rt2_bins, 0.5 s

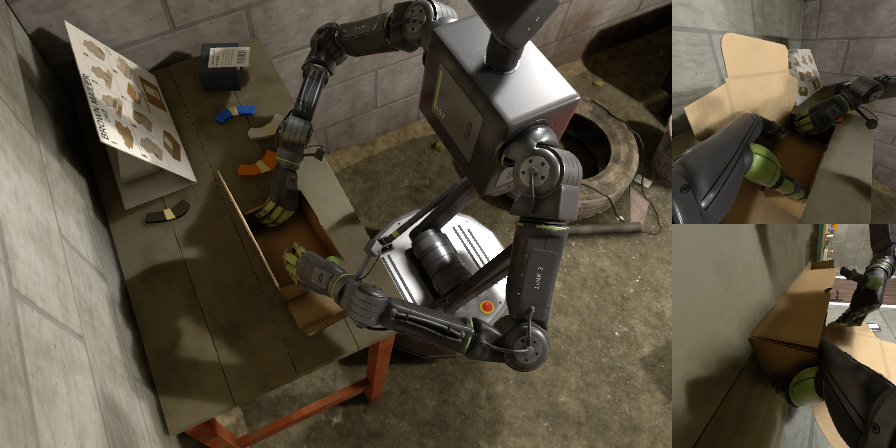R 515 -109 829, 75 0 -66, 1 100 0, 4, tips 16 38 124, 20 57 124, 3 57 125, -12 56 121, -27 56 109. L 456 83 926, -25 -61 -75, -78 58 -22, 88, tips 15 4 125, 21 -97 127, 4 -101 125, -13 -100 122, -28 -100 104. Base. Camera 613 589 1995, -18 -45 -87, -91 41 -2

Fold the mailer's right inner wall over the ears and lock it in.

0 121 127 128 119 126 119 255 128 128 128 128 128 128 128 127 128 128 129 128 128 128 128 130 125 129 184 109 82 14 128 128 128 128 131 128 128 127 128 128 128 128 129 128 128 128 128 128
